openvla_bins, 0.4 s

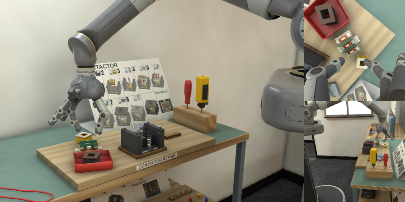R -216 86 1133, -1 97 25, -94 -10 33, 55, tips 0 -41 176, 30 122 159, 0 38 178, -30 119 161. Base. Camera 1321, 1 -97 -25

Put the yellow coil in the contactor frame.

119 125 166 128 147 133 93 128 128 128 128 131 126 128 128 128 128 129 127 128 128 128
